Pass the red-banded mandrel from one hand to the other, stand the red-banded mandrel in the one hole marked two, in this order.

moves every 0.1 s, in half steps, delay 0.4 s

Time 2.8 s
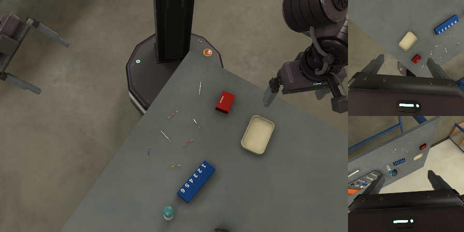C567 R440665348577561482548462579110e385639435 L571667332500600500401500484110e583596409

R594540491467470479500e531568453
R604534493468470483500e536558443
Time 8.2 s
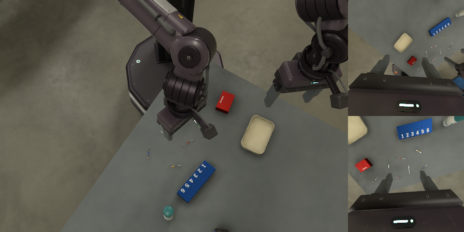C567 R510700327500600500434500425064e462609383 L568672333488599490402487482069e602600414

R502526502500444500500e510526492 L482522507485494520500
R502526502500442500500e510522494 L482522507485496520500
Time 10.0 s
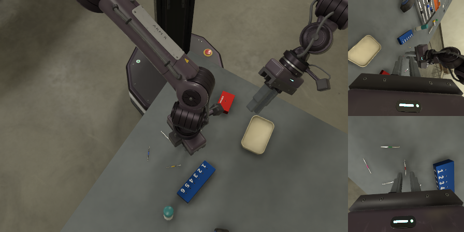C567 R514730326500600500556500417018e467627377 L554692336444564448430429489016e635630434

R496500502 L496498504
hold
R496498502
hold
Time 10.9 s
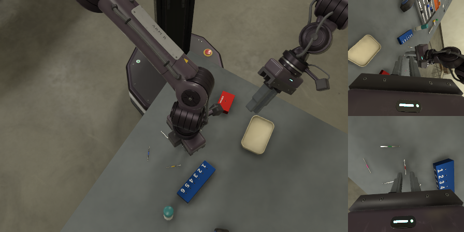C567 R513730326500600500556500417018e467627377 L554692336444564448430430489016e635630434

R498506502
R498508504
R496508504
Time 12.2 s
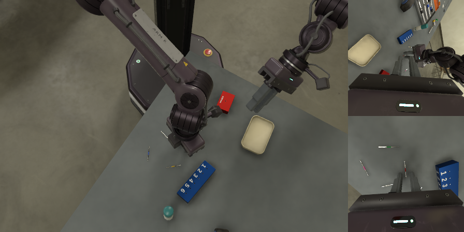C567 R513733326500600500556500417018e468629377 L554692337444564448430430489016e635630434

hold
R496498502500500498482
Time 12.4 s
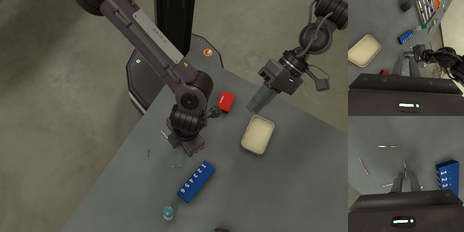C567 R513733326500600500556500417018e467629377 L554692336444564448430430488016e635630434

hold
hold
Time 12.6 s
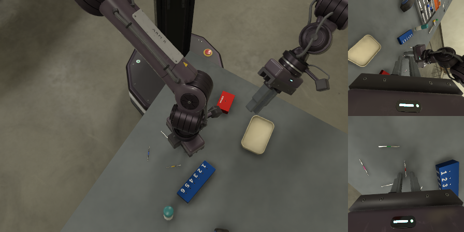C567 R513733326500600500556500417018e467629377 L554692336444564448430430489016e635630434

hold
hold
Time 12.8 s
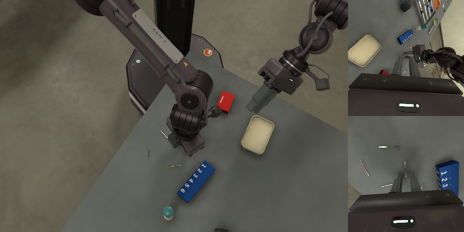C567 R513733326500600500556500417018e467629377 L554692336444564448430430489016e635630434

hold
R498496502 L494500502
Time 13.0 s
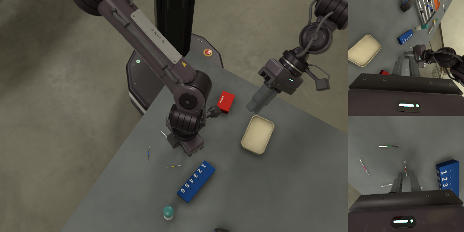C567 R513733326501600500556500417015e467629377 L554692336444564448430430488016e635630434

R498484504500502500500 L482502501
R498468506502504494500 L466506497
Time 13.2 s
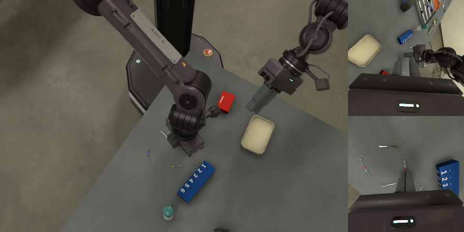C567 R513733326501600500556500417001e467629377 L554692336444564448430430489016e635630434

R500454508507512478500 L448512493
R502446512515522462500 L434518490
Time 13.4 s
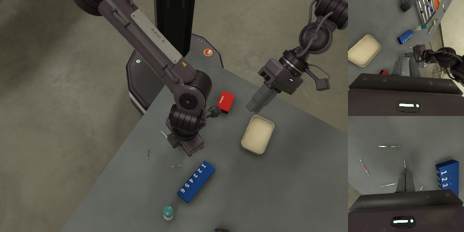C567 R513733326501600500556500417001e467629377 L554692336444564448430430488016e635630434

R504446516521530447500 L426520488e462506445
R508446516524534439500 L426520490e460506447
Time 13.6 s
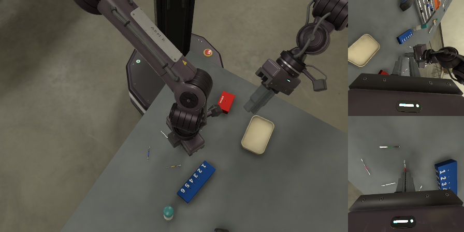C567 R513730327502600501555499416001e465627377 L551693336444564448430429489016e634630431

R508444516524534437500 L428518492e457506449
R508446516522532441500 L436516492e461514455
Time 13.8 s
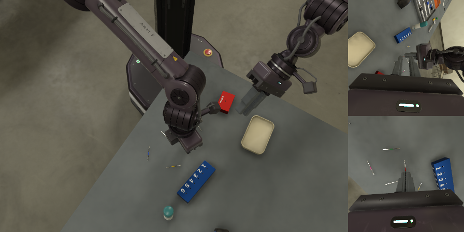C567 R514724328516599505548497412001e455625377 L544695335444564448430430488016e631631426

R504458512517524456500 L452512495e469522467
R504472506511516472500 L472508497e479524479
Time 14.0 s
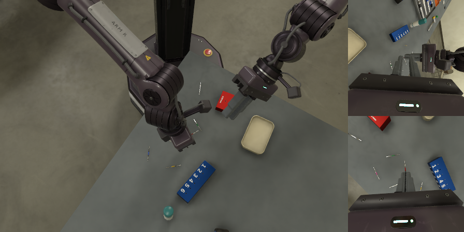C567 R515718329539592510535495406001e441628379 L536697333444565448430430489016e627632420

R504488506506508486500 L490504500
hold
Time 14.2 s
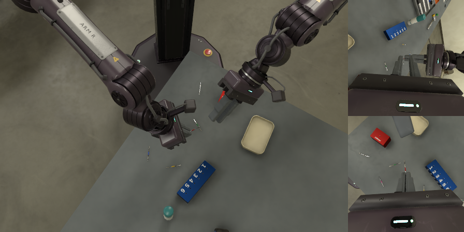C567 R516713331559580511522497403001e429633382 L528699332444565448430430488016e622633416

R502500504
hold
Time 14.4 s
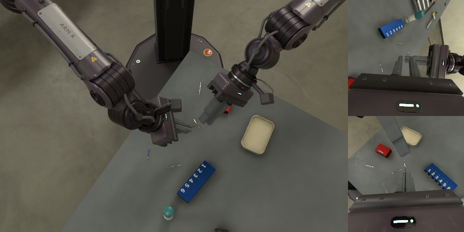C567 R516710331568572511516499401001e423637385 L524701331444565448430430488016e620635414

hold
hold
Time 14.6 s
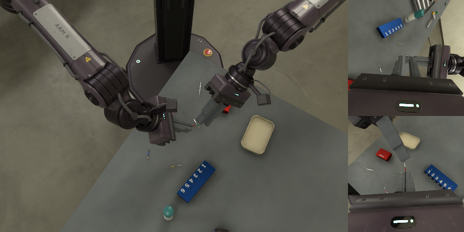C567 R516709331570571510515499401001e422638385 L524701331444565448430430488016e620636413

L502498502
R502500504
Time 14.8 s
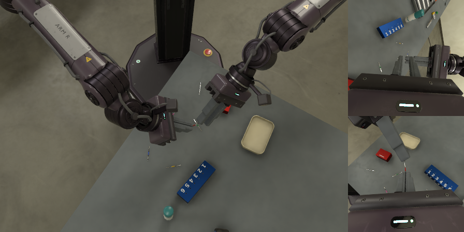C567 R516709331570571510515499401001e422638385 L524701331444565448430430488016e620636413

hold
L502498504
R500498502
L500498502
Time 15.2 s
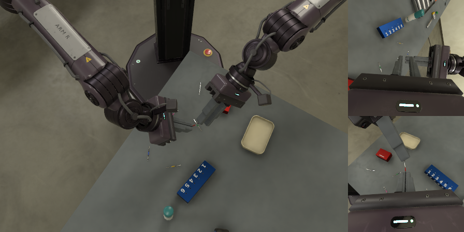C567 R516709331570571510515499401001e422638385 L524701331444564448430430488016e620636413

L498500502
L496502502
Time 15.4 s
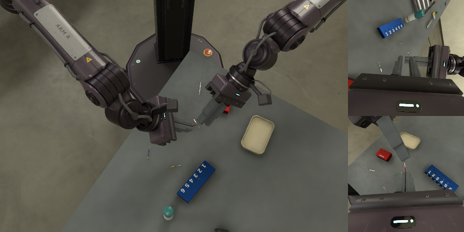C567 R516709331570571510515499401001e422638385 L524701331444564448430430488016e621636414

L492508502498502500500
L488512500
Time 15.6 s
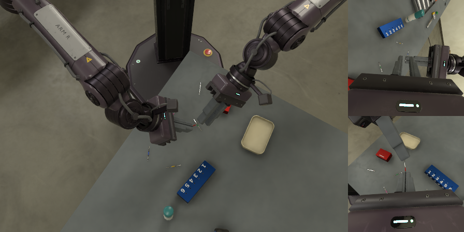C567 R516709331570571510515499401001e422638385 L525701331444564448430430488016e621636414

L486514500
L486514500500500502500
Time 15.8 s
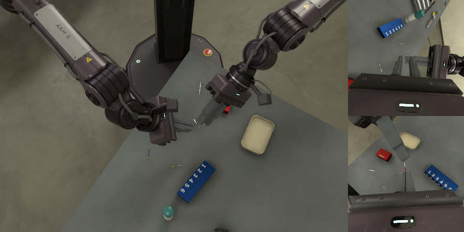C567 R516709331570571510515499401001e422638385 L524701331444564448430430488016e620636413

L488512502e494524492
L492506502e496526496
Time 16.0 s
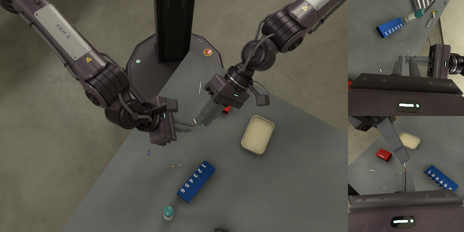C567 R516709331570571510515499401001e422638385 L523703331443564448430430490016e619637412

Re506502494 Le496516496
L500500502
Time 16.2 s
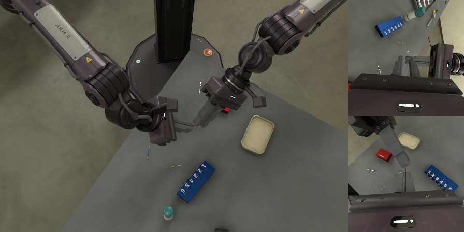C567 R516709331570571510515499401001e422638385 L521704331443564448430429490016e618638411

hold
L500500502500500500484
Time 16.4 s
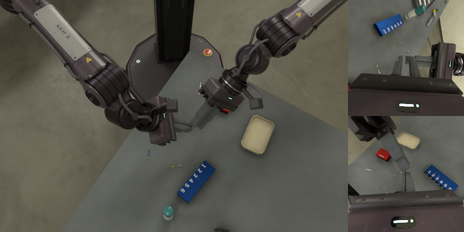C567 R516709331570571510515499401001e422638385 L520705331443564448430429490016e618641411

hold
hold
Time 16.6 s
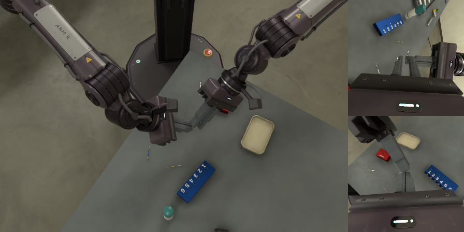C567 R516709331570571510515500401001e422638385 L520705331443564448430429490016e618641411

hold
R502498502500500500519
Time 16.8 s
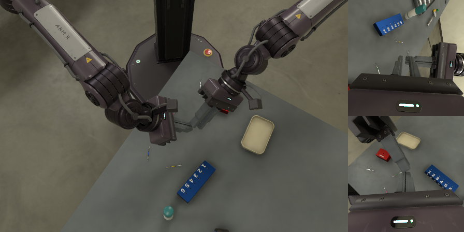C567 R516709331570571510515500401001e422638385 L520706331443564448430429489016e618641411

hold
hold
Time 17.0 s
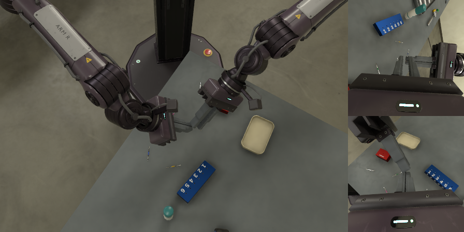C567 R516709331570571510515500401001e422638385 L520706331443564448430429489002e618641411

hold
R500498502500500500500
hold
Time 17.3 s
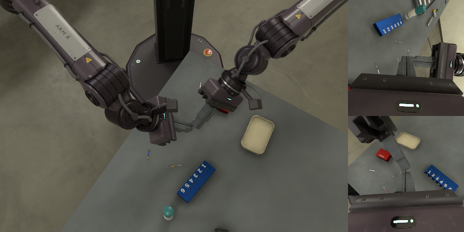C567 R516709331570571510515500401001e423638385 L520706331443564448430429489001e618641411

hold
hold
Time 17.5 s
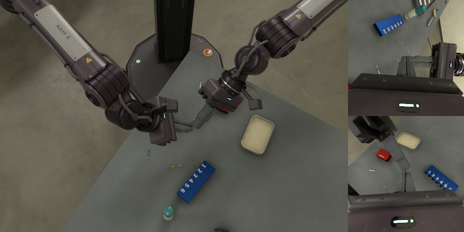C567 R517709331570571510515500401016e423638385 L520706331443564448430429489001e618641411

R496496502 L504494504
R494494502 L508490504498502500500
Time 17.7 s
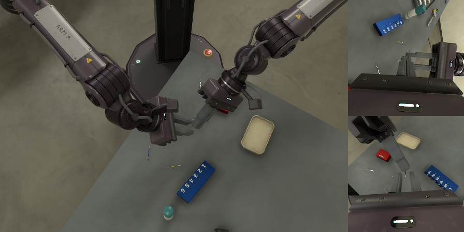C567 R517709331570571511515500401020e423638385 L520706331443564448430429489001e618641411

R488492502 L512486500498506496500
R484490500 L514488494496512492500
R480486499 L514492486492524484500
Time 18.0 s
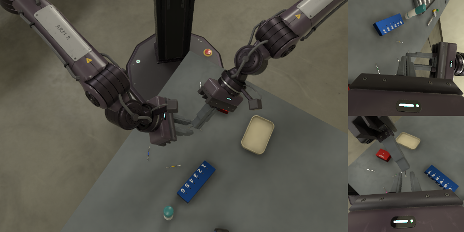C567 R516709331570571511515500401020e422638385 L520706331443564448430429489001e618641411

R476484499 L509500478489534478500
R474484501 L505502470487540474500
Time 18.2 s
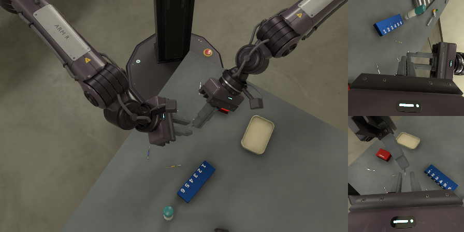C567 R516709331570571510515500401020e422638385 L521704331442564449430429491001e619640412

R474484503 L503508468487544470500e451472465
R474484505 L503508468485546470500e441466464
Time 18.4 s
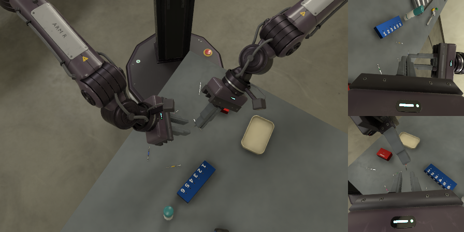C567 R514707331570571510515500401020e421637386 L523703330442565451427432497001e618639411

R474484509 L503508468485546470500
R474482513 L505508466485544468500
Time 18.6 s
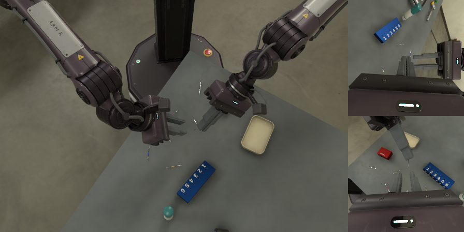C567 R511706330570571510515500401020e419636387 L523704326441568456421439510001e615636409

R472482515 L505508466485544468500
R472484517 L505510466485546470500
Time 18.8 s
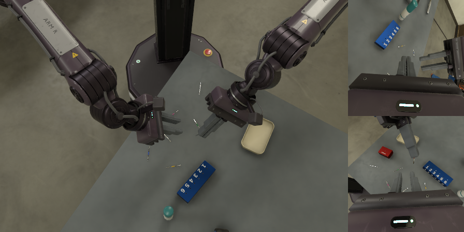C567 R508704330570571510515500401020e417635388 L524705322442573463418449528001e609632405

R474484517 L505510466485546470500
R474482515 L507512468485544470500
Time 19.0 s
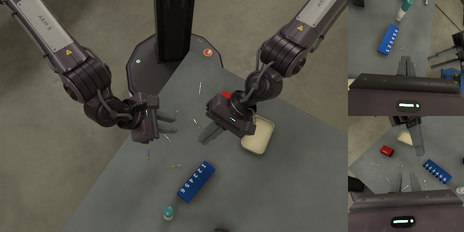C567 R505702331570571510515500401020e415634390 L524706319445577469420461545001e602629401

R472482517 L507512468485540472500
R472482517 L505518476487532478500
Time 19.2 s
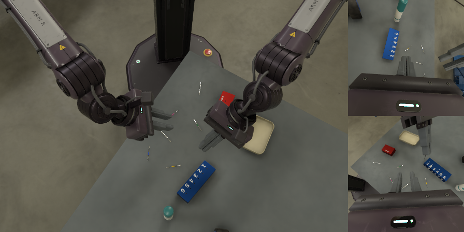C567 R502701332570571510515500401020e412633392 L524707314449582473425473560001e593627398

R474482517 L504526484492522486500
R478486515 L504532494496512492500e460542493
